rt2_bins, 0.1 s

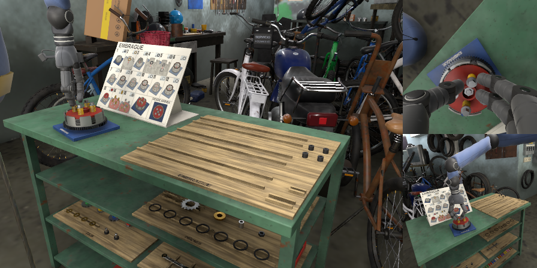R 734 180 115, 1 0 -100, 93 35 1, 20, tips 0 -21 177, 15 21 178, -15 21 178. Base. Camera -170 -511 403, 90 24 -37, 25 -97 0

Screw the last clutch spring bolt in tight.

0 128 128 127 128 128 151 225 128 128 128 128 128 128 128 128 128 128 128 128
